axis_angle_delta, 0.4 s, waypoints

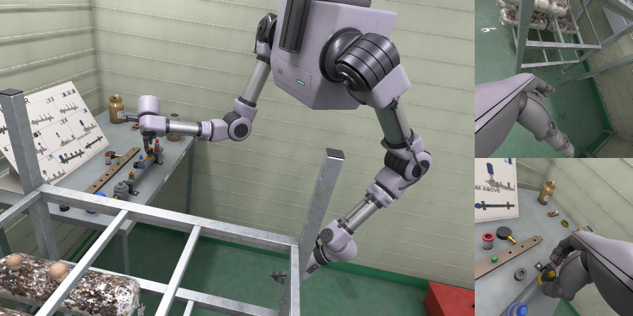R 447 -350 981, 1 -2 -100, -18 -98 2, 46, tips 15 17 124, 23 77 125, 5 78 125, -11 40 64, -27 38 57. L 50 136 758, 29 -85 -44, -56 -52 64, 96, tips 15 12 123, 26 -105 124, 5 -106 125, -16 -106 122, -40 -102 103. Base. Camera 547 742 1546, -36 -80 -48, -93 34 13

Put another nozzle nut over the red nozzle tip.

right position: 0.7 -0.1 0.9; rotation: 0.00 0.02 1.00 30.7; gripper: 4.4; thumb: 0.0 0.1 0.1; index: 0.0 0.0 0.0; middle: 0.0 -0.2 0.0; ring: 0.0 0.0 0.2; little: 0.0 -0.1 0.3
left position: 0.0 0.0 0.0; index: 0.0 0.0 0.0; middle: 0.0 0.0 0.0
base: 0.0 0.0 0.0
